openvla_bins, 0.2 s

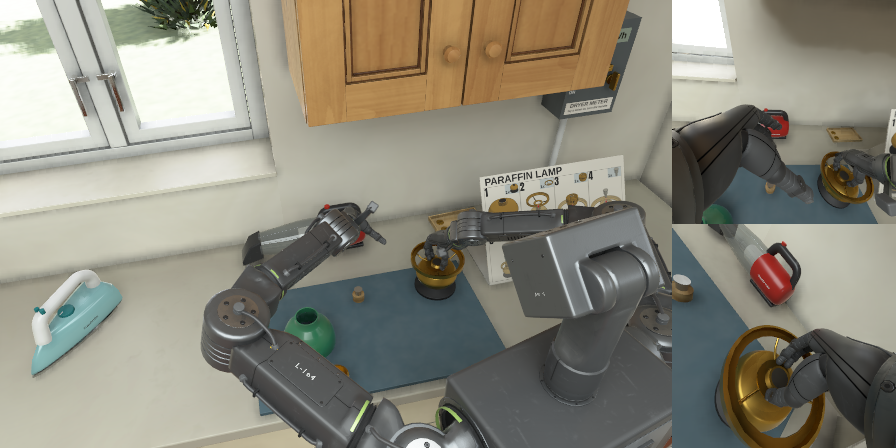R 265 97 1324, 5 77 64, -46 -55 70, 36, tips 12 14 105, 20 60 105, 5 64 105, -9 35 49, -18 35 44. L 78 10 1125, 66 32 68, 46 54 -70, 60, tips 13 11 103, 13 -88 104, 6 -36 63, -8 -33 56, -18 -33 50. Base. Camera 1030, -5 -77 -63

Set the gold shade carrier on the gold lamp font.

128 128 128 128 128 128 214 128 118 127 128 137 127 128 135 128 128 128 129 128 128 129 128 128 128 128 128 128 189 128 128 128 128 128 128 128 128 128 128 128 128 128 128 128 128 128 128
